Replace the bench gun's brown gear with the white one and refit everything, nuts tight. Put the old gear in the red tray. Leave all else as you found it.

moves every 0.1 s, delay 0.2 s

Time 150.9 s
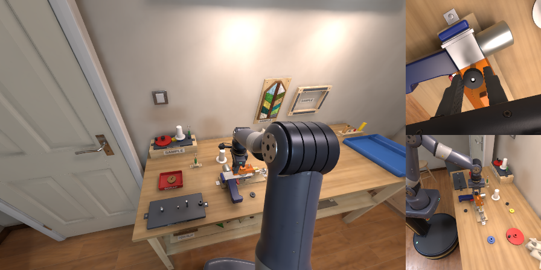C537 R544651369500600500479500598031e542546298

R501499499500441500500
R501499499501442500500
R500499499501442500500
R500500499500441500500
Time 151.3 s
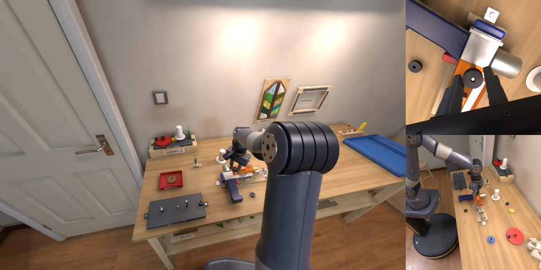C537 R544651369500600500411500545031e542546297

R500500500500442499500
R501499500501441499500
R501499499501442500500
R501499499500441500500
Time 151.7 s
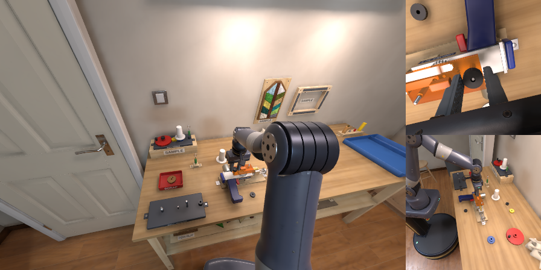C537 R544651369500600500409500459031e542546298

R500500499500441500500
R500500499500446500469
R500499499500466500500
R501499499500488500500
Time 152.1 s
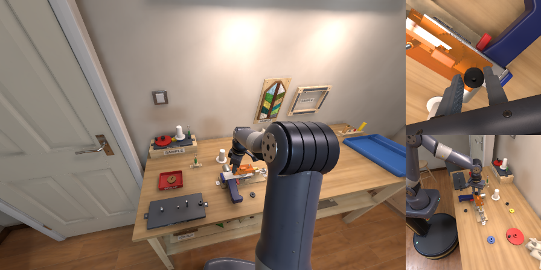C537 R544651369500600500474500403031e542547298

hold
hold
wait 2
R501499500501521500500
R501499500500541500500
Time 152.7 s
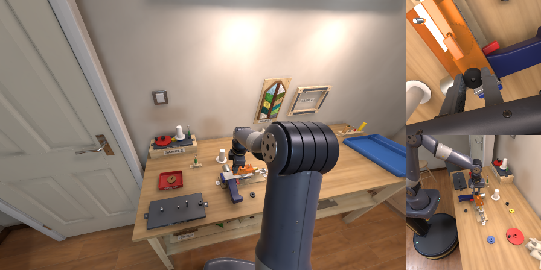C537 R544651369500600499494499400024e543547298

R501499500500548500500
R500499500500549500500
R500499500500549500500
R500499499500549500500
